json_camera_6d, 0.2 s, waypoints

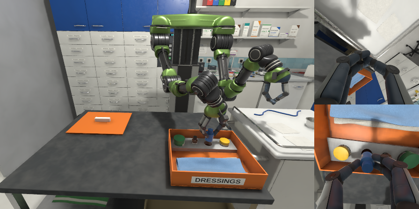R 236 127 626, -4 92 40, -98 4 -18, 24, tips 0 -21 145, 12 20 146, -12 20 146. L 533 -13 648, 2 98 18, 62 13 -77, 0, tips 0 0 140, 12 0 144, -12 4 142. Base. Camera 1318, 1 -92 -39
{"right": {"position": [0.236, 0.127, 0.626], "rotation": [0.178, 0.396, -0.901, -0.983, 0.038, -0.177], "gripper": 0.024, "thumb": [0.000, -0.021, 0.145], "index": [0.012, 0.020, 0.146], "middle": [-0.012, 0.020, 0.146]}, "left": {"position": [0.533, -0.013, 0.648], "rotation": [0.785, -0.127, 0.606, 0.619, 0.132, -0.774], "gripper": 0.000, "thumb": [0.000, 0.000, 0.140], "index": [0.012, 0.000, 0.144], "middle": [-0.012, 0.004, 0.142]}, "base": [0.000, 0.000, 0.000]}

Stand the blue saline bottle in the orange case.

{"right": {"position": [0.236, 0.128, 0.626], "rotation": [0.177, 0.395, -0.902, -0.984, 0.038, -0.177], "gripper": 0.009, "thumb": [0.000, -0.010, 0.141], "index": [0.012, 0.012, 0.144], "middle": [-0.012, 0.009, 0.143]}, "left": {"position": [0.534, -0.013, 0.648], "rotation": [0.785, -0.127, 0.606, 0.619, 0.132, -0.774], "gripper": 0.000, "thumb": [0.000, 0.007, 0.143], "index": [0.012, -0.008, 0.147], "middle": [-0.012, -0.006, 0.147]}, "base": [0.000, 0.000, 0.000]}
